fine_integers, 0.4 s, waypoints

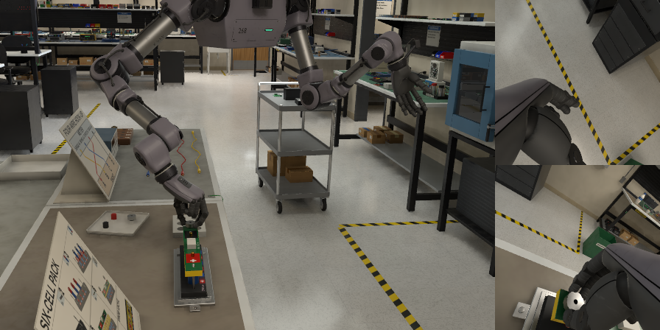R 296 -450 106, -2 0 -100, 78 63 -2, 19, tips 15 29 124, 22 64 125, 5 64 125, -12 41 59, -27 38 54. L 526 349 388, 81 -4 -58, 44 -61 66, 96, tips 15 12 123, 26 -105 124, 5 -106 125, -16 -106 122, -40 -102 103. Base. Camera 1371 -1273 672, -69 67 -29, 69 72 2
29629,-44989,10617,-13516,-28172,188,1949,1460,2918,12425,2192,6353,12544,500,6382,12518,-1150,4055,5873,-2713,3756,5430,52618,34872,38846,22199,10687,11069,9600,1500,1202,12307,2592,-10543,12444,500,-10619,12530,-1612,-10640,12166,-3973,-10205,10317,0,0,0

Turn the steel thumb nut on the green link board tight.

29684,-44867,10612,-22056,-22312,33,478,1713,4605,11896,2093,5357,12252,500,5563,12220,-1156,4197,5603,-2716,3869,5212,52622,34863,38844,22203,10699,11085,9600,1500,1195,12310,2592,-10540,12445,500,-10616,12531,-1612,-10642,12165,-3973,-10204,10318,-6,-8,-2
